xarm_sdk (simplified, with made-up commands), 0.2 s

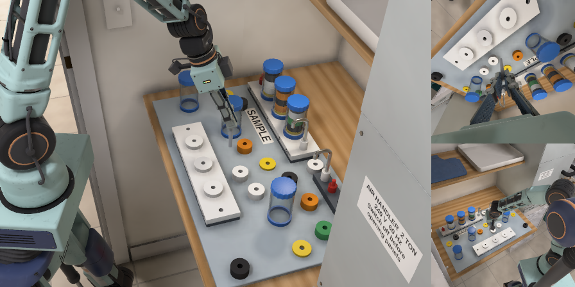R 416 270 177, 35 0 -94, 0 100 0, 9. Base. Camera 430 -692 989, -4 73 -68, 100 6 1
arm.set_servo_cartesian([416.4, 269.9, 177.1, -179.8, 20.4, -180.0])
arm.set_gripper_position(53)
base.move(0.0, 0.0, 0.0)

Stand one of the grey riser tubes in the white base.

arm.set_servo_cartesian([370.0, 293.2, 174.8, -179.8, 20.1, -179.9])
arm.set_gripper_position(38)
base.move(0.1, -0.2, 0.0)
